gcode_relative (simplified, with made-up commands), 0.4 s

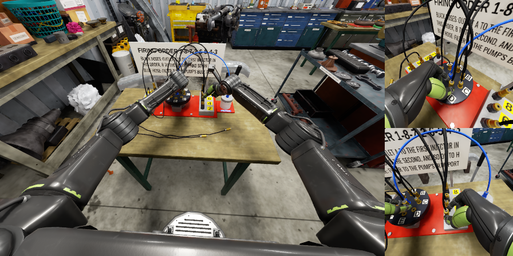R 712 -29 141, 16 62 -77, 94 -34 -8, 0, tips 12 36 124, 16 58 126, 7 45 63, -10 43 56, -22 42 51. L 751 111 139, 49 -31 -82, -50 -86 3, 1, tips 14 -36 124, 16 -59 126, 7 -45 63, -10 -43 56, -22 -42 51. Base. Head 3 49. Camera 104 4 571, 65 4 -76, 6 -100 0

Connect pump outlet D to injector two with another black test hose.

T1 G91 G1 X0.7 Y1.9 Z-11.1 A-0.9 B-1.6 C0.1 S0.0
T1 M100 (thumb) -0.8 -9.2 5.0
T1 M100 (index) -1.8 10.9 5.8
T1 M100 (middle) 0.0 1.0 -0.9
T2 G91 G1 X0.9 Y0.0 Z-10.3 A-0.5 B-1.4 C-0.1 S0.0
